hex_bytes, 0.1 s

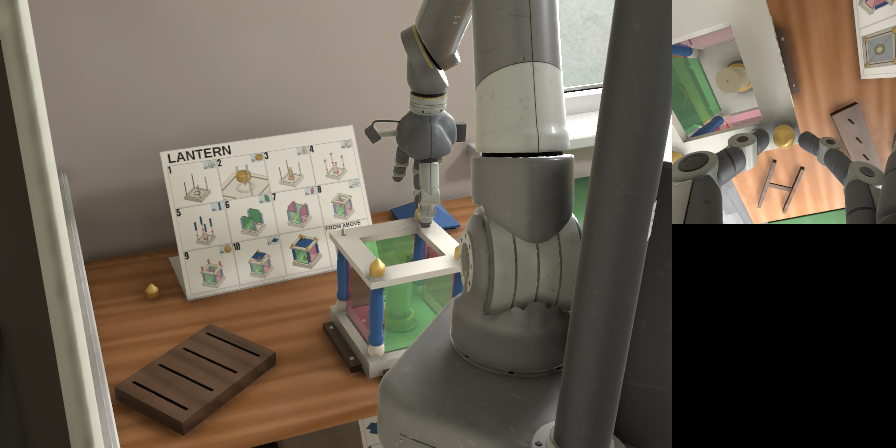R 146 590 1266, 0 100 0, -4 0 100, 32, tips 0 -28 176, 30 121 160, 0 26 178, -30 125 157. Base. Camera 793, 0 44 90, 100 1 0

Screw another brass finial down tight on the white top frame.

8048038017FD7F757ECB1800800800800800800800800800800800800800800800
